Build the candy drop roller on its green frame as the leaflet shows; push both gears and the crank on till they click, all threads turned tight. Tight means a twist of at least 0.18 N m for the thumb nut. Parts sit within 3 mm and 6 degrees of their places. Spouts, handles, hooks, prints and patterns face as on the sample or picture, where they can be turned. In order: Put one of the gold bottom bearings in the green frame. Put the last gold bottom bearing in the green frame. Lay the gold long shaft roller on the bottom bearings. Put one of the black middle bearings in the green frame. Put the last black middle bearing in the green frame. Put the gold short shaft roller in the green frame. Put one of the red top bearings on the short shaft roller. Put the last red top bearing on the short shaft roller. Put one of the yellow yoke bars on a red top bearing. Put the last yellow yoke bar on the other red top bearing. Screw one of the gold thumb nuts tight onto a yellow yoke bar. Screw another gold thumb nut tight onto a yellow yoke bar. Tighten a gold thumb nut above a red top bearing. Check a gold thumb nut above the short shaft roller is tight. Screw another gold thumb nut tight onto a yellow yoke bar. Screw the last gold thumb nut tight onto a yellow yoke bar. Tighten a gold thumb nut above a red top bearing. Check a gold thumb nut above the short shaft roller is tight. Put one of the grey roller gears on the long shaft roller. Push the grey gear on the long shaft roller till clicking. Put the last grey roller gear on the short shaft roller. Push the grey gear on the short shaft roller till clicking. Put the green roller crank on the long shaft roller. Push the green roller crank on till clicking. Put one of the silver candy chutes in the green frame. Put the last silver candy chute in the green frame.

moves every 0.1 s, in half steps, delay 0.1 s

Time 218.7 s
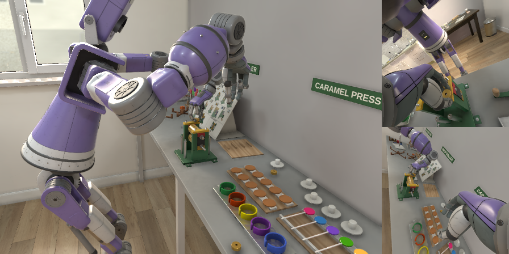C521 R530551449501600500549500587037t515521624i523573625m506573625r490540566e471541387 L507606563500600499582501558019t516470624i524437625m506437625r490457556e460543588

L500500500502492499500i500499500r500501500
L500500500502492499500t500501500i500498500m500499500
L500496500502478499500t500501500i500498500m500498500
L500492500502456499500t500503500i500497500m500497500
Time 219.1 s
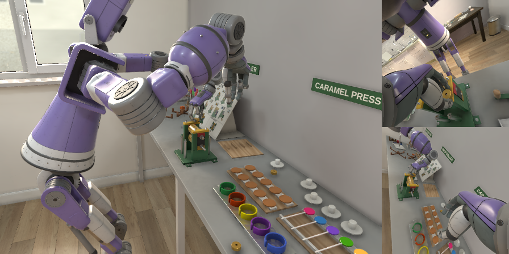C521 R530551449501600500549500587037t515521624i523573625m506573625r490540566e471541387 L507606563500600500578500562023t516473625i524435625m506435625r490458556e460543589

L499490503500426500500t500506499i500495500m500495500r500501504e455490555
L499486503500404500500t500505499r500502506e435486571
L499486503500388500500t500502500m500497500r500502506e418482578
L498490501499386498500r500501506e412482573
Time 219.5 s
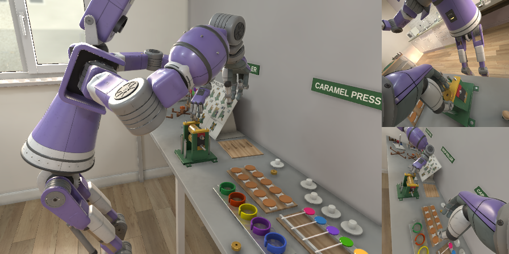C521 R530551449500600500549500587037t515521624i523573625m506573625r490540566e471541387 L507604563500600501534499594033t515478624i524430625m506430625r490460560e451541599

L498496501497386499500e411476563
L498502501497386499500
L500498500499394498500r500500501
L499500498499412498500e461448515
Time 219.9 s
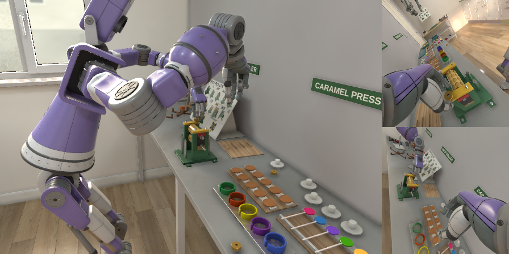C521 R530551449501600500549500587037t515521624i523573625m506573625r490540566e471541387 L506603563500600501455499589033t516478624i524429625m507429625r490460565e435537611

L499500498499426498500r500500501
L500500500499434498500
L497500499498440501500e494464496
L499500498498438501500e491504505
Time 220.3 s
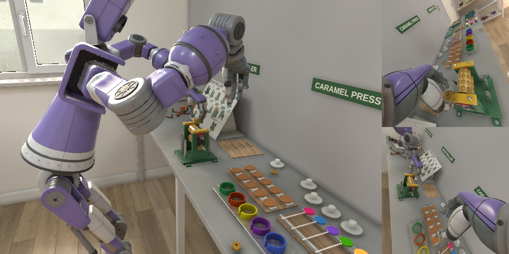C521 R530551449501600500549500587037t515521624i523573625m506573625r490540566e471541387 L506603563500600501417500556033t516478624i524429625m507429625r490460566e429525613

L500500500500430500500e492542512
L503500501500420500500
L503498503499406498500
L504500500499394498500
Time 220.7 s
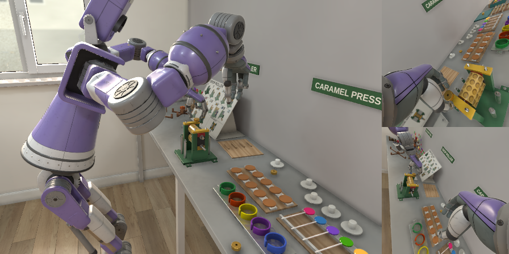C521 R530551449501600500549500587037t515521624i523573625m506573625r490540566e471541387 L506603563499600500400499509033t516478624i524429625m507429625r490460566e428529614

L504498499501386497500e574512459
L501498497502382499500
L500500500500382500500e591504434
L500504500501384502500e585502430
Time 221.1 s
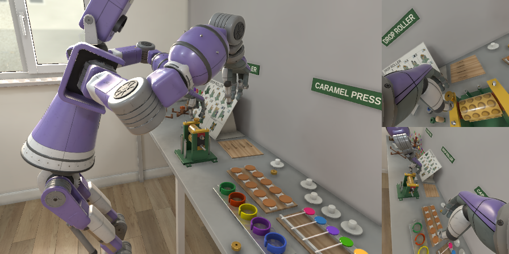C521 R530551449501600500549500587037t515521624i523573625m506573625r490540566e471541387 L506603563501600499423500436033t516478624i524429625m506429625r490460566e441533607

L502508499501384502500
L501514497501384502500e569516427
L499518498501396502500e555502435
L500512500503412501500e542480441
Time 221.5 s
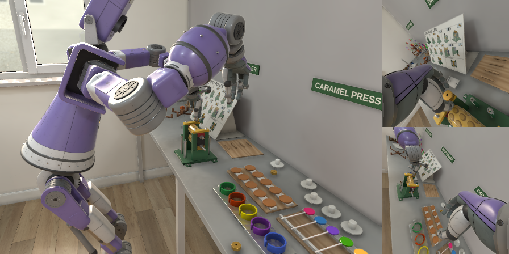C521 R530551449501600500549500587037t515521624i523573625m506573625r490540566e471541387 L507605563501600499493499400033t516478624i524429625m506429625r490460566e456535593

L500506500500444500500e526480460
L500502500500476500500
hold
hold
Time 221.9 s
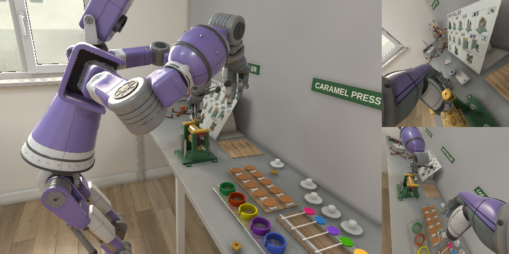C521 R530551449501600500549500587037t515521624i523573625m506573625r490540566e471541387 L507606563500600500527500404033t516478624i524429625m507429625r490460566e462532585

hold
hold
L500498500500504500500t499495500i499504500m500505500
L500498500500508500500t499489500i499509500m500510500
L500500500500508500500t500495499i499501500m500501500
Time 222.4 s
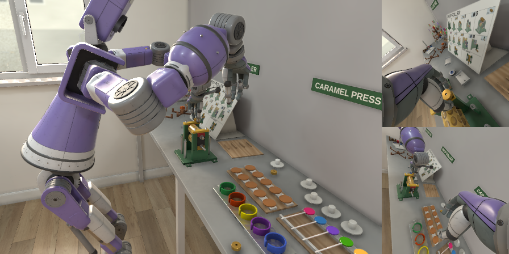C521 R530551449501600500549500587037t515521624i523573625m506573625r490540566e471541387 L506606563500600500525500403028t515475625i524432625m507432625r490460566e462532585

L500500500500512500500t501486496i499506499m499506498r500499498
L500500500500534500500t503475490i499511496m499510495r500500497
L501500502500560500500t504469487i498515495m499514494r500500497
L501500502500588500500r500500497e466472540
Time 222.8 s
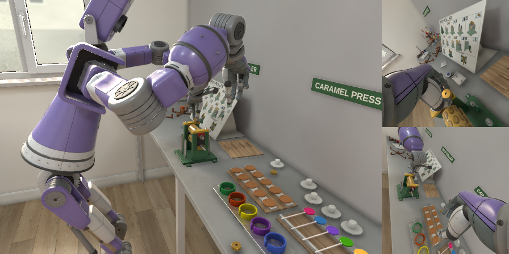C521 R530551449501600500549500587037t515521624i523573625m506573625r490540566e471541387 L507606563500600500507500400018t516469623i523436625m506436624r490460564e461532587

L501498502500606500500t503470488i498514496m500513495r500500497
L499498503500620500500r500500497e437470564
L501498502500620500500t502470487i499514495r500500497
L501500502500610500500r500499497e425482562
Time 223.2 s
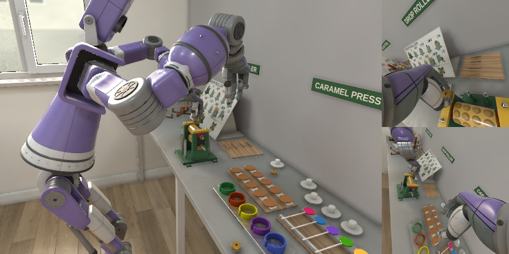C521 R530551449501600500549500587037t515521624i523573625m506573625r490540566e471541387 L506606563500600500438500422018t516469624i523436625m506437624r490460560e452526596

L501500502499598498500
L503498501499582498500e438504545
L503498501500572500500r500499498e445514540
L503498501500568500500
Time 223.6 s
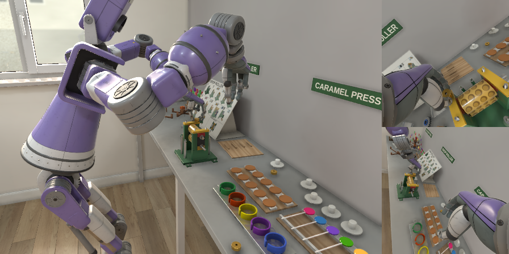C521 R530551449501600500549500587037t515521624i523573625m506573625r490540566e471541387 L506606563500600501403500476017t516469624i524436624m506437624r490459557e438525607

L502500499500564500500e463512522
L502500499498564501500t501470487r499499499e465516522
L502500499498562501500e474516516
L502500499499558498500e483512511
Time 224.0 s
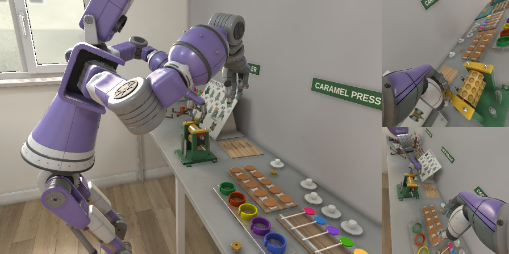C521 R530551449501600500549500587037t515521624i523573625m506573625r490540566e471541387 L506606563499600500402499521017t516469624i524436624m506437624r490457555e430528613

L502500499500554500500
L502500499500550500500
L502500499500548500500
L499500498500552500500
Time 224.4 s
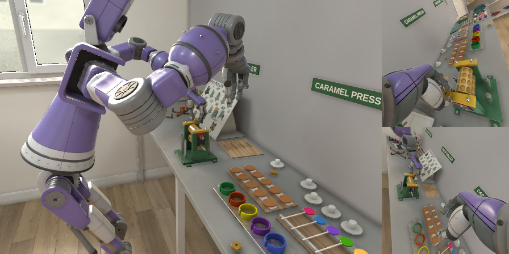C521 R530551449501600500549500587037t515521624i523573625m506573625r490540566e471541387 L506606564500600500416500555017t518469624i524436625m505437624r489457555e429529614

L499500498500554500500
L499500496500546500500t497470487i498515495m500511495
L499498496500534500500
L499498496500526500500t495470487
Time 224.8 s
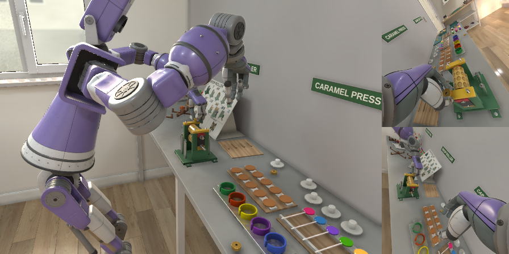C521 R530551449501600500549500587037t515521624i523573625m506573625r490540566e471541387 L507606564500600500438500578017t520469624i524435625m505438624r489457555e430535614

L499500498500496500500
hold
Lt494470487
hold
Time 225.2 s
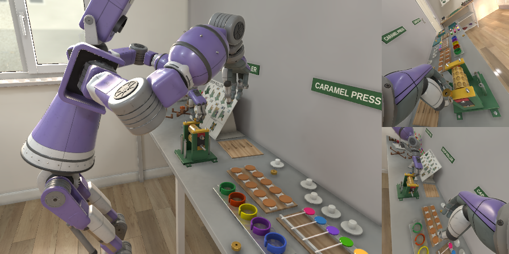C521 R530551449501600500549500587037t515521624i523573625m506573625r490540566e471541387 L506606564500600500437500578017t518469624i524435625m505437624r489457555e430536614

hold
L499498498500512500500
L499498498500524500500
L501500497500520500500t494471487
hold
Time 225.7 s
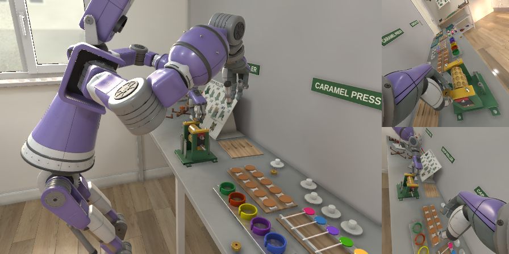C521 R530551449501600500549500587037t515521624i523573625m506573625r490540566e471541387 L506606564500600500443500582017t518468624i524435625m505437624r489457555e430537614

hold
Lt496478491i498511496m500508496
Lt498492498i499504499m500503499
Lt500501500i500499500m500499500
L500498500t500501500
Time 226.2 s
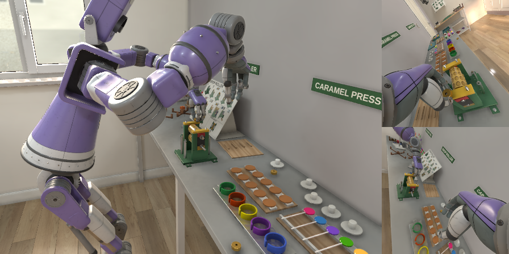C521 R530551449501600500549500587037t515521624i523573625m506573625r490540566e471541387 L507606564500600500446500584019t519470624i523435625m505437624r489457555e431538613

Lt499501500i501498500m500498500
Lt499501500i500497500m500497500
Lt498506500i500494500m500494500r500501502
Lt497507500i500496501m501494501r500501505
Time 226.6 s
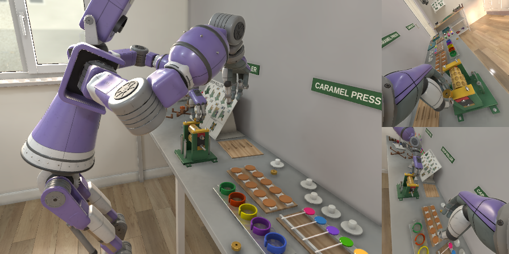C521 R530551449501600500549500587037t515521624i523573625m506573625r490540566e471541387 L507606563500600500446500584024t518472624i524432625m505434624r489457555e431538613

Lt497505500r501502508
Lt498501500
Lr500501505
hold
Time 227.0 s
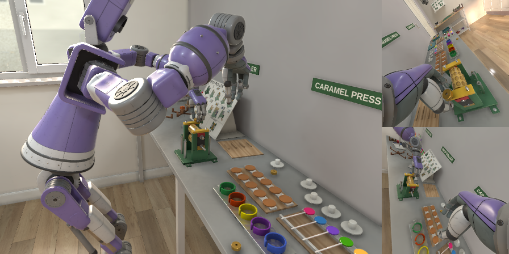C521 R530551449501600500549500587037t515521624i523573625m506573625r490540566e471541387 L507606564500600500446500584034t515478624i524429626m506429625r490459563e431538613

Lr500500502
hold
L500498500
L500482500
L502464499500498500500
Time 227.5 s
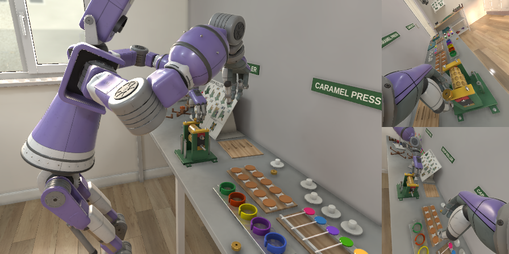C521 R530551449501600500549500587037t515521624i523573625m506573625r490540566e471541387 L506606564500600500446500584034t515478624i524429626m506429625r490460566e431538613

L511454502500486500500e497466499
L523458504500470500500
L537472508500454500500
L547488510500442500500
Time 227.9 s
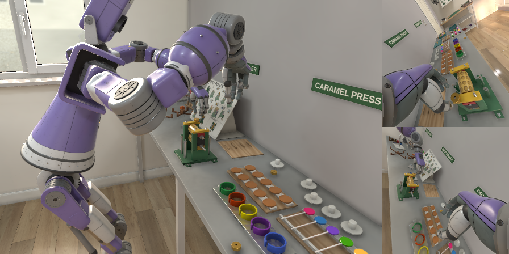C521 R530551449501600500549500587037t515521624i523573625m506573625r490540566e471541387 L510597564500600500435500576034t515478624i524429626m506429625r490460566e430532613

L551496511502436499500
L553498510502436499500
L553498510500436500500e536468471
L552498513500436500500e538480471
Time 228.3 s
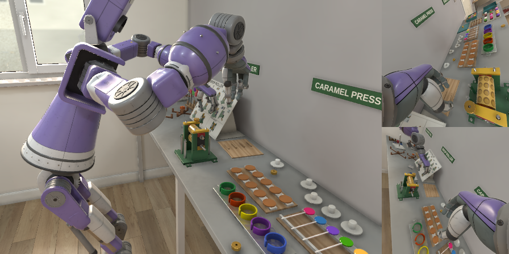C521 R530551449501600500549500587037t515521624i523573625m506573625r490540566e471541387 L520597566500600500409500541034t515478624i524429626m506429625r490460566e435525610

L552498513502434499500e538488471
L551498511501434497500e546490463
L553498510499434498500
L553496510500436500500
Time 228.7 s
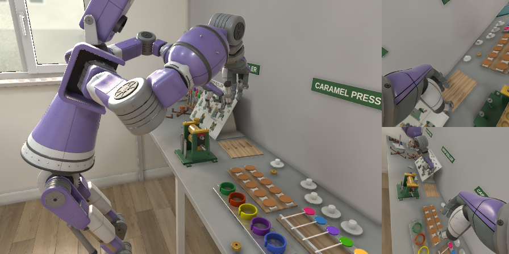C521 R530551449501600500549500587037t515521624i523573625m506573625r490540566e471541387 L530596569500600500400500497034t515478624i524429626m506429625r490460566e443522603

L551498511500436500500
L549500511502436499500
L549498511502438499500e555504437
L546498508502444499500
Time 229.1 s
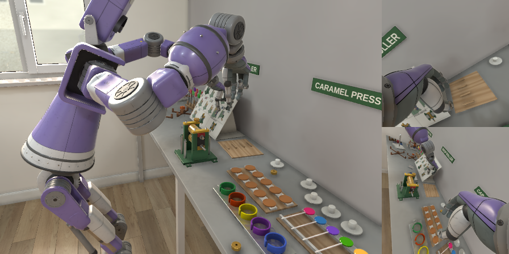C521 R530551449501600500549500587037t515521624i523573625m506573625r490540566e471541387 L541596571500600500411500453034t515478624i524429626m506429625r490460566e453522593

L534498506502456499500
L520502503500470500500
L511498502
hold
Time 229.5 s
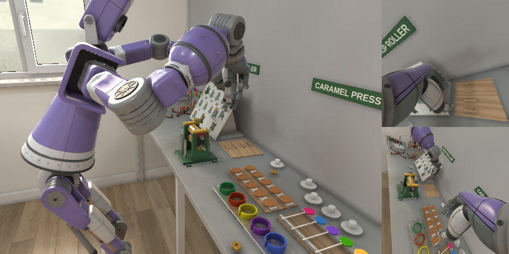C521 R530551449501600500549500587037t515521624i523573625m506573625r490540566e471541387 L547595572500600500428500431034t515478624i524429626m506429625r490460566e462524583

L500500500
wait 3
B500499500
B501496500
B502492500
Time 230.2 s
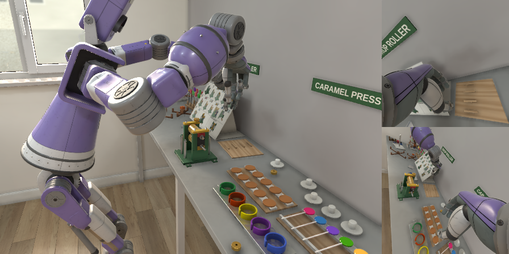C521 R530551449501600500549500587037t515521624i523573625m506573625r490540566e471541387 L547595572500600500428500431034t515478624i524429626m506429625r490460566e462525582

B503488500
B503483500
B504479500
B504476499
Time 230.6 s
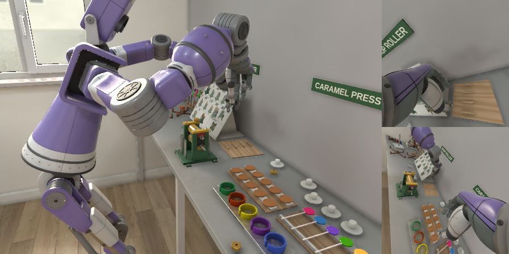C521 R532551445501600500549500587037t515521624i523573625m506573625r490540566e474541383 L550595568500600500428500431034t515478624i524429626m506429625r490460566e465525578

B505473499
B506469500
B507465500
B507464500
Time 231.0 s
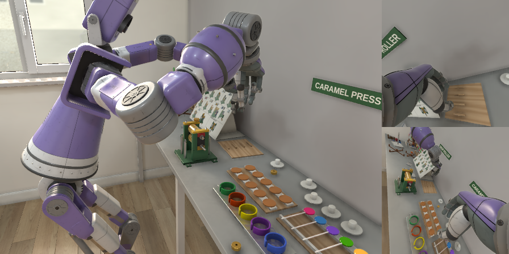C521 R538551435501600500549500587037t515521624i523573625m506573625r490540566e479541373 L556595559500600500428500431034t515478624i524429626m506429625r490460566e470525569

B507462499
B508461499
B508460499
B508459500
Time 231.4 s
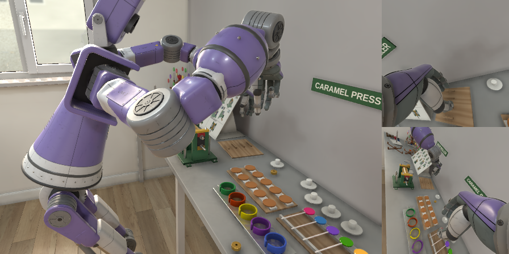C521 R546551422501600500550500587037t515521624i523573625m506573625r490540566e487541360 L564595545500600500428500431034t515478624i524429626m506429625r490460566e479525555

B508459500
B508460500
B507462499
B507462499
